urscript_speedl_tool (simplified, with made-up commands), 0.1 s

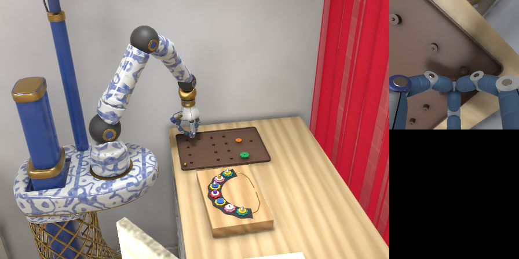R -55 996 1607, 1 100 1, -29 -1 96, 8, tips 0 -12 133, 10 6 133, -11 6 133. Base. Camera 1871, -2 52 86, 100 4 0

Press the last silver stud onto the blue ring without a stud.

speedl(in_tool([0.009, -0.192, -0.082, 0.00, 0.00, 0.00]), a=5)
rq_move(255)
set_thumb([0.000, 0.000, 0.000])
set_index([0.000, 0.000, 0.000])
set_middle([0.000, 0.000, 0.000])
set_base([0.000, 0.000, 0.00])
